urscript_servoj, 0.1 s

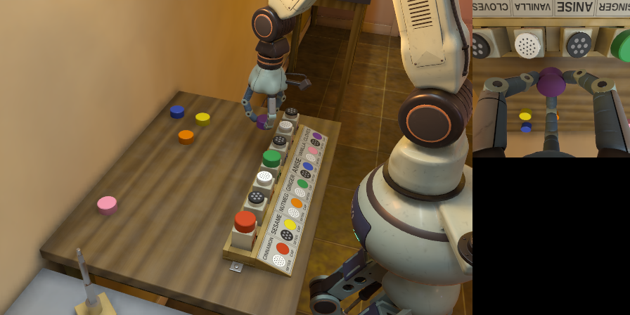R joints 33 12 128 8 35 -84, 301 -196 966, 1 1 -100, 71 70 1, 35, tips 0 -27 146, 24 13 146, -20 12 146. Torso joints 289. Base. Camera 351 750 1570, 1 -79 -61, -100 -5 4
servoj([0.5715, 0.2047, 2.2312, 0.1363, 0.6047, -1.4623])
rq_move(191)
set_thumb([0.000, -0.027, 0.146])
set_index([0.024, 0.013, 0.146])
set_middle([-0.020, 0.012, 0.146])
set_torso([0.289])
set_base([0.000, 0.000, 0.0000])

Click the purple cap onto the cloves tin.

servoj([0.7078, 0.1846, 2.2340, 0.1381, 0.6350, -1.5973])
rq_move(217)
set_thumb([0.000, -0.006, 0.137])
set_index([-0.003, -0.002, 0.131])
set_middle([0.004, -0.003, 0.132])
